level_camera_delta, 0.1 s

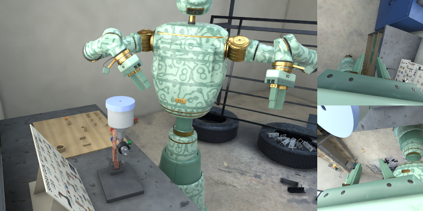R -44 297 925, 60 79 -12, -42 44 79, 50. L 428 315 817, -11 94 -32, -84 -26 -48, 34. Base. Camera 708, 2 37 93, 100 -4 0

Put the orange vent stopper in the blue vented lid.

R469533530492496500500 L500500500500500500500 B500500500
